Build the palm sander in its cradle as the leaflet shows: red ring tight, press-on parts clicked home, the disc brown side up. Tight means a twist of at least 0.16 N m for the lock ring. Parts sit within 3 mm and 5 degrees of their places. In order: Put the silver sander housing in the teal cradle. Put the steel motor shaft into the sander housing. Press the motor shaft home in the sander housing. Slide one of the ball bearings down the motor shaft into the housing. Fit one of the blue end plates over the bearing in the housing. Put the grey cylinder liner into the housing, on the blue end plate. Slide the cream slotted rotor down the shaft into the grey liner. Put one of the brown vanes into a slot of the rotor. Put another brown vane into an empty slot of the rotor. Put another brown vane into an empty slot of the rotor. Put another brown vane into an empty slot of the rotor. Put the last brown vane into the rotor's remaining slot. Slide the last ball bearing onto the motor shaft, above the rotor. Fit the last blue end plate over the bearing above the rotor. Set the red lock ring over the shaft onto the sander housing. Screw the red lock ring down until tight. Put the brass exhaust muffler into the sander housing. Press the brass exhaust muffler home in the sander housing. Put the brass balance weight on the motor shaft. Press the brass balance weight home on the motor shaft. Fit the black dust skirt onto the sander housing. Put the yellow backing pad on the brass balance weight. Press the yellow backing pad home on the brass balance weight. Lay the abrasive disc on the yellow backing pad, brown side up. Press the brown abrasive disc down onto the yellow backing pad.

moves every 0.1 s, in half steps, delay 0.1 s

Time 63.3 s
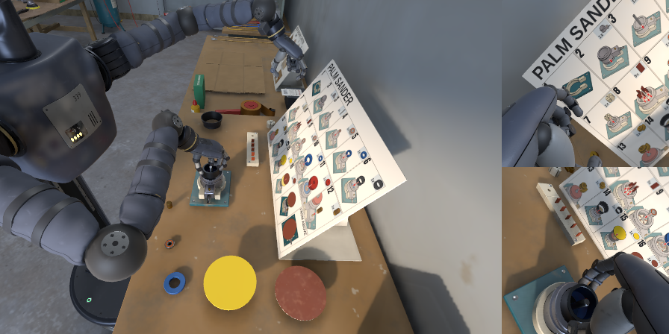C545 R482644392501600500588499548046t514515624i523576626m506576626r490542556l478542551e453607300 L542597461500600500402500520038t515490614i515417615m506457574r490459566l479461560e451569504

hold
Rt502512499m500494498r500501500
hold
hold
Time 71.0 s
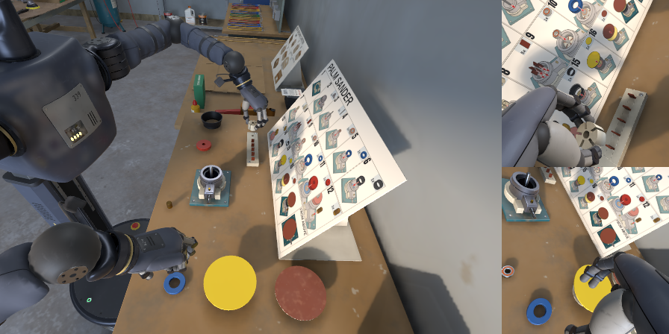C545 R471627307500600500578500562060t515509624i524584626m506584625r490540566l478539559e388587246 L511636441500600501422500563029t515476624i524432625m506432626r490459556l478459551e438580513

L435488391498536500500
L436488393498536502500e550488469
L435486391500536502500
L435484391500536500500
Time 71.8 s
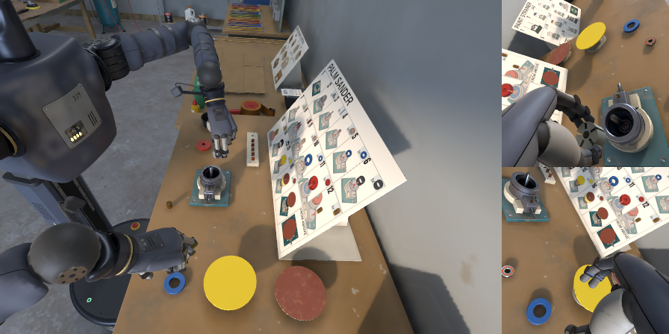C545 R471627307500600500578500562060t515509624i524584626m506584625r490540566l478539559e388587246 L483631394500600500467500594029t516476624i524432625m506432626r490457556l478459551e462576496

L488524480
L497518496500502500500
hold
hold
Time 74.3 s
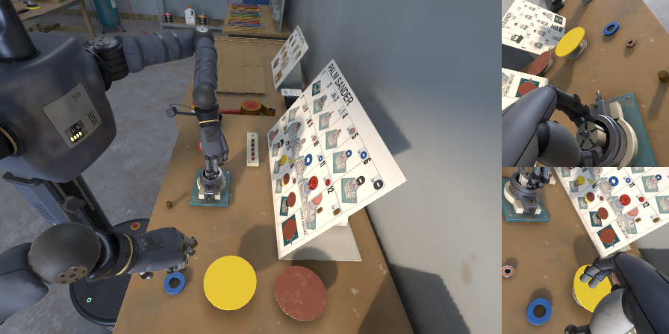C545 R471627307500600500578500562060t515509624i524584626m506584625r490540566l478539559e388587246 L482644391501600499469501595035t515479624i524429626m506429626r490457556l478459551e464582493

Lt500504500r500503503l501503503
Lr500502506l501502505
Lm500499500r500501504l500501503
Lr500500503l500500502
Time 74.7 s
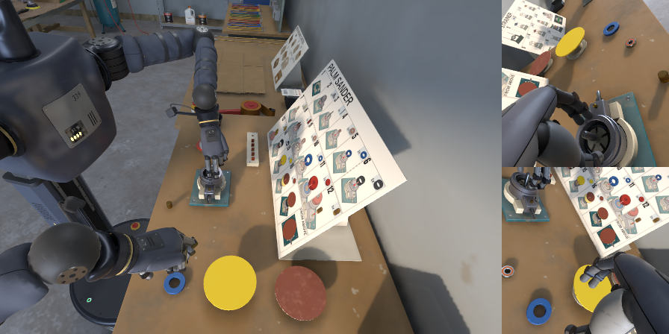C545 R471627307500600500578500562060t515509624i524584626m506584625r490540566l478539559e388587246 L482644391501600499469501595045t515483624i524424626m506423626r490460561l478461555e464582494

L500492500r500500502l500500502
L500474500r500500502
L498462500r500500502
L498460500r500500502l501500502
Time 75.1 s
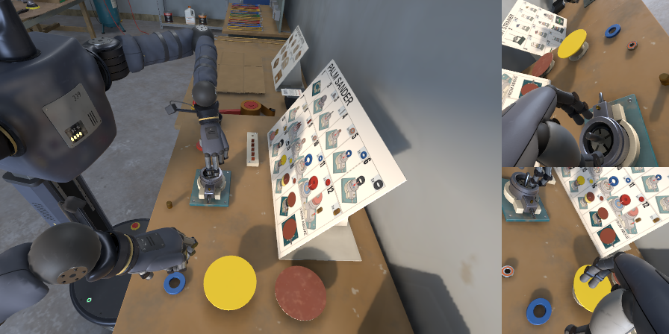C545 R471627307500600500578500562060t515509624i524584626m506584625r490540566l478539559e388587246 L482639391501600499469501595045t515483624i524424626m506423626r490460563l478461557e464580494

L500470500r500500502
L500486500r500500502
Ll500500501
L500500500
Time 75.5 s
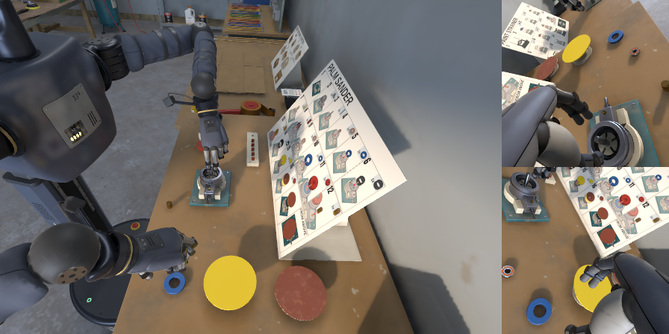C545 R471627307500600500578500562060t515509624i524584626m506584625r490540566l478539559e388587246 L482635391501600499469501595045t515483624i524424626m506423626r490460566l479461559e464579494

hold
Li499499500m500501499
Lt500506501i498491501m499510495
Lt499517501i495481501m499523480
Lt500525499i493475498m499530462
Lt500523498i494480497m500522458
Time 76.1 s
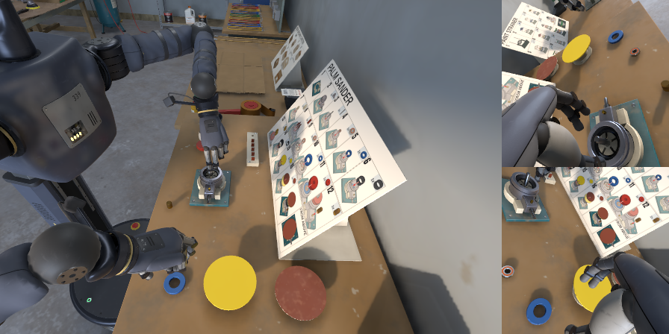C545 R471627307500600500578500562060t515509624i524584626m506584625r490540566l478539559e388587246 L482635391501600499469501595061t515503625i518402626m505452597r490460566l479461559e464579494

Lm500510470
Li498496499m501503489
Lm501500495
hold
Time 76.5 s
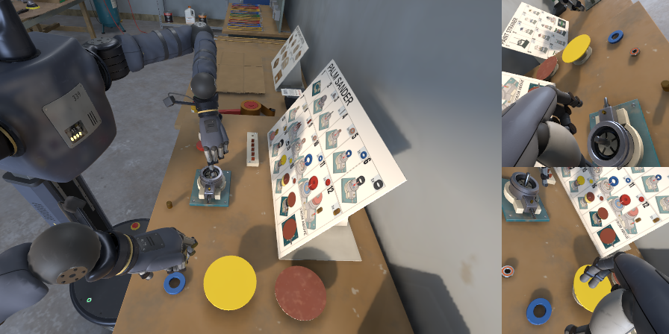C545 R471627307500600500578500562060t515509624i524584626m506584625r490540566l478539559e388587246 L482635391501600499469501595071t515512623i515394624m506457577r490460566l479461559e464579494

L500490502t500488501i500508501
L503474504t500483502i500511502m500500499
L519472515500504500500t500484501i500512501
L543488537500512500500t500488500i500513500
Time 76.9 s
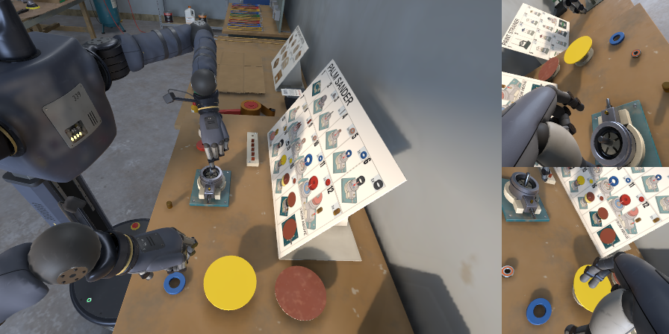C545 R471627307500600500578500562060t515509624i524584626m506584625r490540566l478539559e388587246 L483631393501600499470501595051t515497625i515405626m506456574r490460566l479461559e463577495

L567510560500518500500t500489500i500512500
L582530576500520502500t500486500i500512500e475512522
L589542583500522502500t500487500i500512500
L591544582502524500500t500490500i500512500
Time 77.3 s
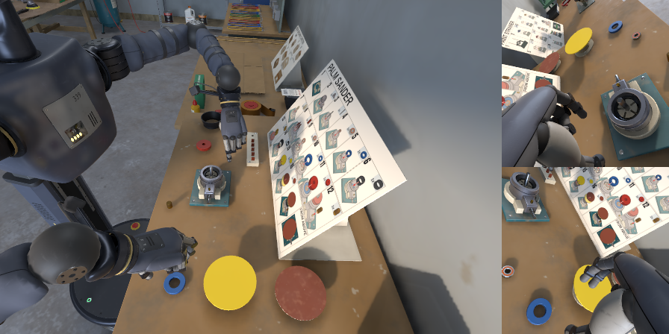C545 R471627307500600500578500562060t515509624i524584626m506584625r490540566l478539559e388588246 L500636408500600499484501599029t515482625i515420625m506456574r490460566l479461559e458580500

L584542575502522500500t500492500i500512500
L570542565500518500500t500492500i500512500
L550540546500514500500t500490500i500512500
L524538522t500499499i500502499
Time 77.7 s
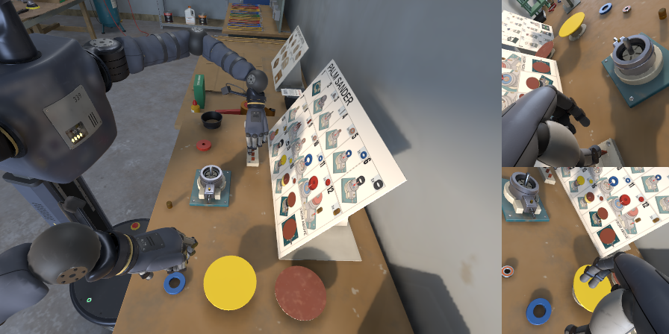C545 R471627307500600500578500562060t515509624i524584626m506584625r490540566l478539559e388588246 L515645422499600499498501600011t515472625i515435626m506456574r490460566l479461559e460586498

L507528505t500494498i500507498m500500499r500500499l500500499
Lt500496500i500503500m500501500r500500501l500500501
L500502500t500498501i500502501m500501500
Lt500499501i500501501m500500501r500500501l500500501
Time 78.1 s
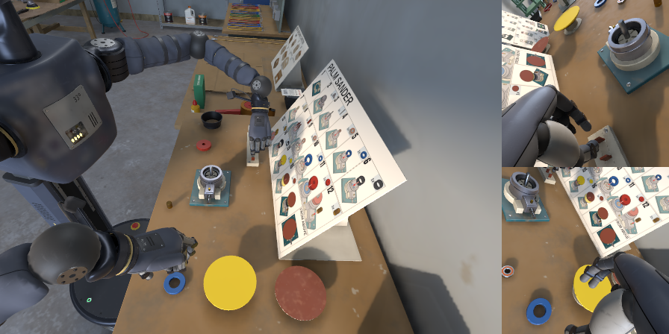C545 R471627307500600500578500562060t515509624i524584626m506584625r490540566l478539559e388588246 L516649423500600500499500600005t515468625i516439626m506457574r490460567l478461560e460587498

Lt500498499i500503499m500499500
L502508500t500499500i500501500
L504522497t500498500e507500493
L504532497
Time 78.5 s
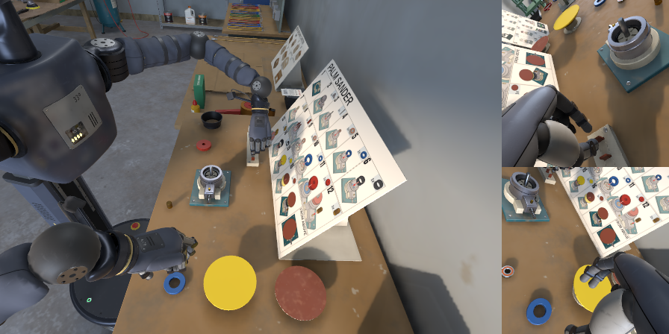C545 R471626307500600500578500562060t515509624i524584626m506584625r490540566l478539559e388588246 L516651422499600500499500600003t515467624i516441625m506456574r490460567l478461560e461588497

L502532500t500499500
L500524500
L500510500
hold
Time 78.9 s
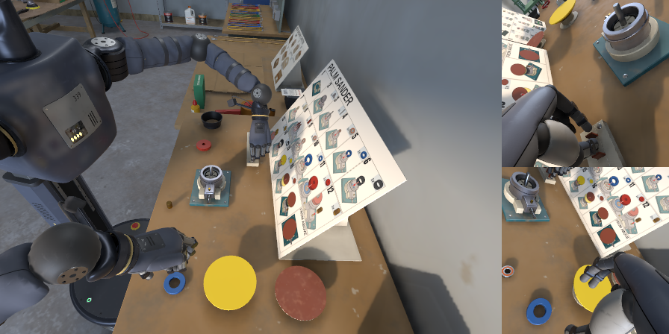C545 R471627307500600500578500562060t515509624i524584626m506584625r490540566l478539559e388587246 L517656422499600500499500600002t515466624i516440626m506456574r490460567l478461560e462589496

hold
hold
Lt500495500i501505500
hold
Li501506500
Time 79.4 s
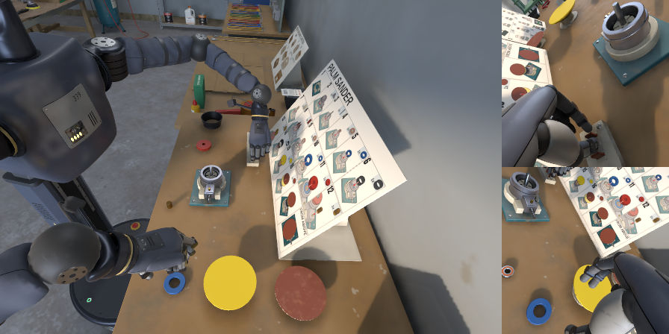C545 R471627307500600500578500562060t515509624i524584626m506584625r490540566l478539559e388587246 L517656422500600500499500600000t515462624i516444626m506456574r490460567l478461560e461589496

Lt499495500i500506500
L500490500
L500476500t500497499r500500499l501500499
L495456497t501493497i501508497m500500498r500500497l501499498
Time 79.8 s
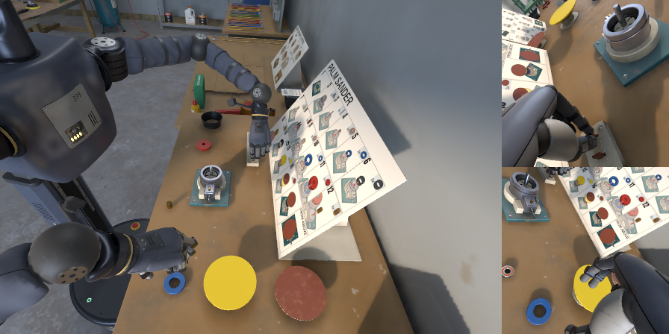C545 R471627307500600500578500562060t515509624i524584626m506584625r490540566l478539559e388587246 L517654422500600500499500600000t515461625i516446626m506456574r490460566l478461560e461588496

L488436492502498500500t502492496i502509496m500500497l501500497
L469432473502494500500t502490497i502509497m500500497r500500497l501500497
L439444449500488500500i501509497m500500497r500500497l501500497
L418458433500484500500t501490497i501510497m500500497r500500497e490472512
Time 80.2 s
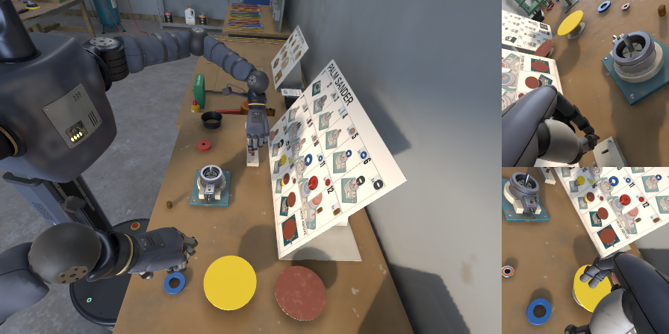C545 R471627307500600500578500562060t515509624i524584626m506584625r490540566l478539559e388587246 L510641416500600500494500600000t515460624i517447626m506456571r490460563l479461556e459584499

L409464426500484500500m500500497r500500497l500500498e496472503
L408466424500484500500m500500497r500500497l500500498e505476495
L411468426498482500500e511478490
L417470431498482502500m500500497r500499497l500499498
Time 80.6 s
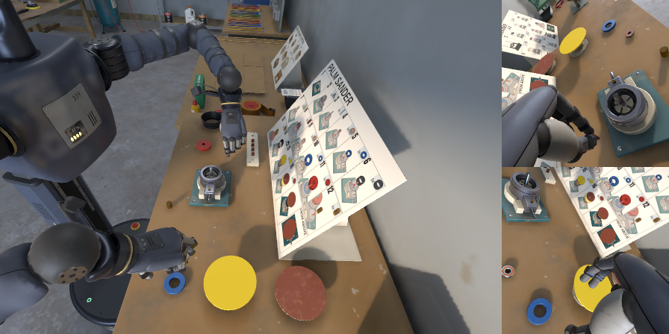C545 R471627307500600500578500562060t515509624i524584626m506584625r490540566l478539559e388587246 L488633398501600500480500598000t515460624i516447626m506456567r490460559l479461554e460578498

L427478441498486502500
L448492458500490500500
L474514478500494500500m500499497r499499499l500499499
L490520491
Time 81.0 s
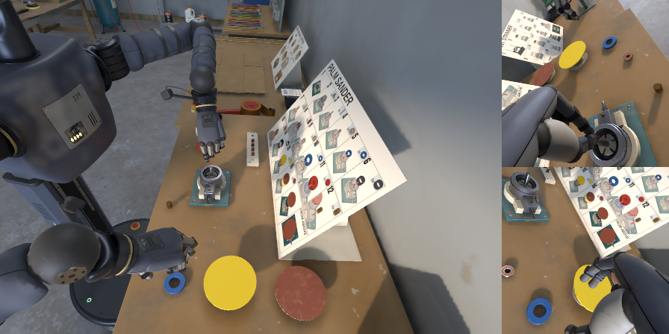C545 R471627307500600500578500562060t515509624i524584626m506584625r490540566l478539559e388587246 L479632391501600500474500597000t515460624i516447626m506456565r490459557l479460552e464576494

L498512498
Lr500499499l500499499
hold
hold
L500502502494498501500
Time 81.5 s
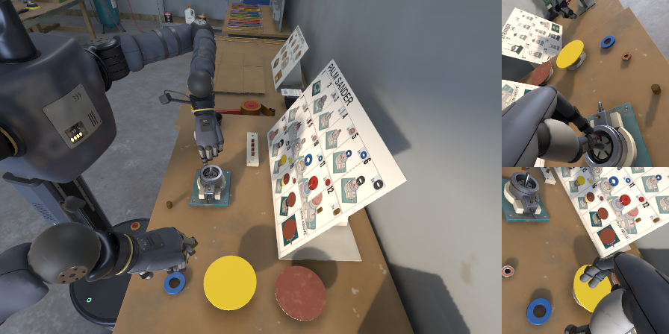C545 R471627307500600500578500562060t515509624i524584626m506584625r490540566l478539559e388587246 L478634391500600500474500596000t515460624i516447626m506455563r490458556l478458551e464577493

L501506504490496502500
L501506504488496500500
L500508502488496500500
L500518500
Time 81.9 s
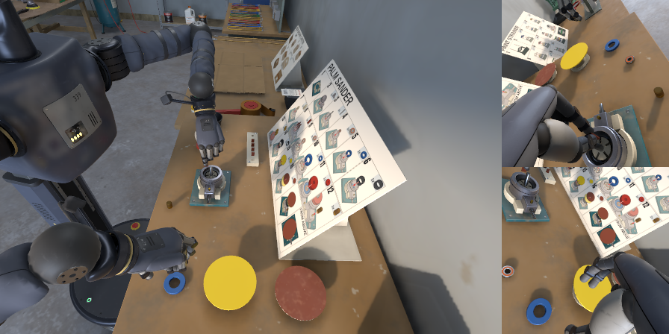C545 R471627307500600500578500562060t515509624i524584626m506584625r490540566l478539559e388587246 L479635391500600491471508595000t515460624i516447626m506455563r490458556l478458551e461579497

L500532498
L500540498
L500540500498500500500
L500528502
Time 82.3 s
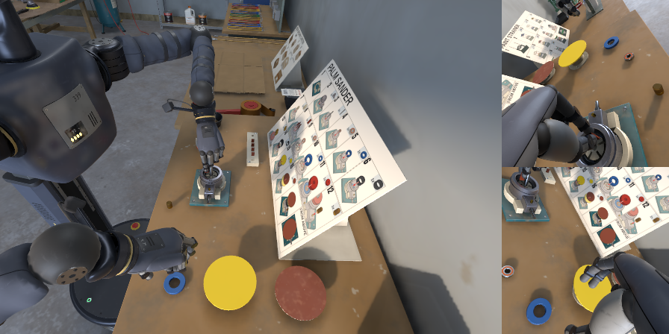C545 R471627307500600500578500562060t515509624i524584626m506584625r490540566l478539559e388587246 L478643391500600490471509595000t515460624i516447626m506455563r490458556l478458551e462583496

L500516502e501502496
L500512500
L500510500
hold
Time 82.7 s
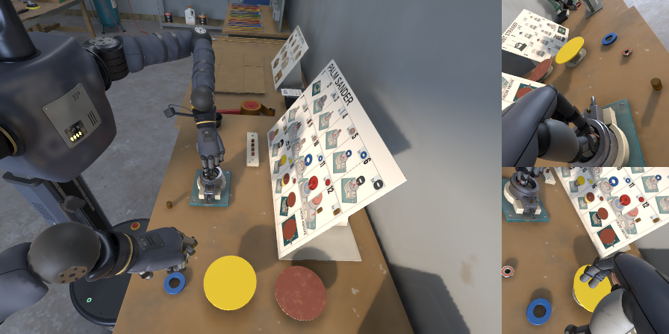C545 R471627307500600500578500562060t515509624i524584626m506584625r490540566l478539559e388587246 L478646391500600490471509595000t515460624i516447626m506455563r490458556l478458551e462584496

hold
hold
hold
hold
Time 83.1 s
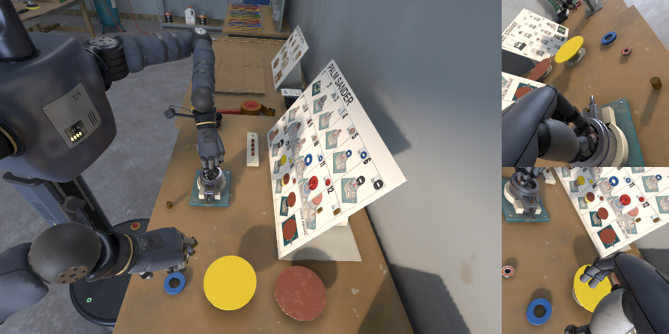C545 R471627307500600500578500562060t515509624i524584626m506584625r490540566l478539559e388587246 L479646391500600490471509595000t515460624i516447626m506455563r490458556l478458551e462584496

Lt501493498i501508498r500499500
Lt500498499i500503499
Lt500501500i500499500r500501500
Lt500502500i500498500r500501500
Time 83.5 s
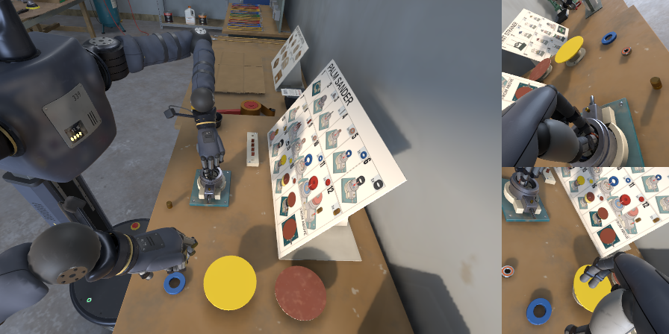C545 R471627307500600500578500562060t515509624i524584626m506584625r490540566l478539559e388587246 L479646391500600490471509595000t515462625i516446626m506455563r490458556l478458551e462584496

Lt500503500i499496500
Lt500504500i499496500
Lt500504500i499495500m500501505r500500503l500502504
Lt500502500m500501504r500501504l500501503
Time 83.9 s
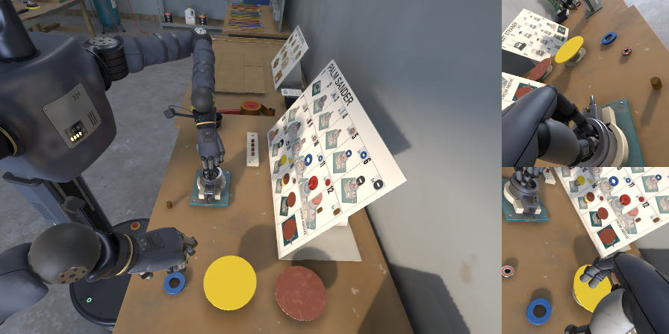C545 R471627307500600500578500562060t515509624i524584626m506584625r490540566l478539559e388587246 L479646391500600490471509595001t515465624i516442626m506455563r490458557l478459552e462584496

Lm500501508r500501508l501502506
Lm500500504l500500503
L500498500m500499504l500500503
L500482500m500500502r500500502l500500502
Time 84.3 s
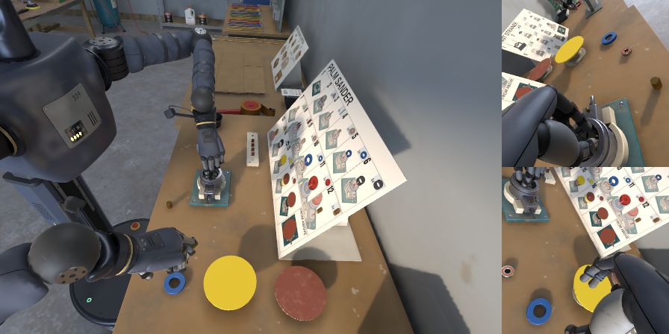C545 R471627307500600500578500562060t515509624i524584626m506584625r490540566l478539559e388587246 L479646391500600490471509595002t514465624i515440626m507456570r490460564l478460557e462584496

L500462500m500500502
L505436505502502500500m500500502r500500501
L517426517502504500500m500500502l501500501
L546458547504510499500
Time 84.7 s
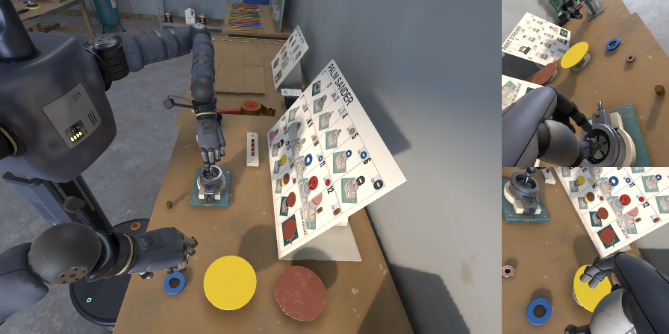C545 R471627307500600500578500562060t515509624i524584626m506584625r490540566l478539559e388587246 L481632393500600491473509596003t515466624i515440626m507456573r490460566l479460559e460579498

L574502577506516499500
L586528591506518499500l500501501
L588534593506520499500
L588534591506520499500
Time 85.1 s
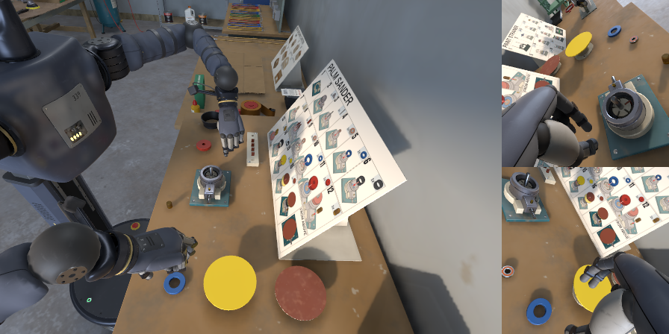C545 R471626307500600500578500562060t515509624i524584626m506584625r490540566l478539559e388587246 L500638413500600496486504599002t515466624i515440626m507456574r490460566l479461560e454581503

L586534589506520499500m500500501e507510495
L576534579506518499500e512506490
L563534562506514499500
L537536538504510499500
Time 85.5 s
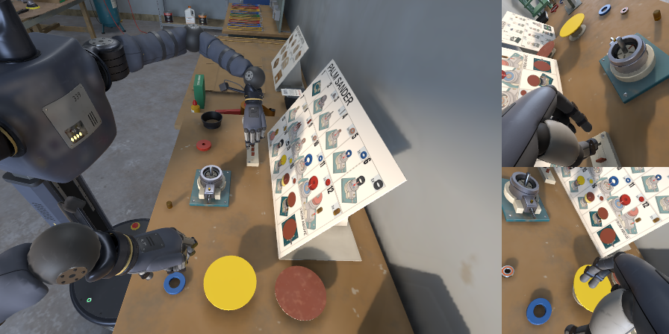C545 R471627307500600500578500562060t515509624i524584626m506584625r490540566l478539559e388587246 L514644427499600499497501600002t515466624i515440626m507456574r490460566l479461560e456584501

L515534516
L503522504
hold
hold
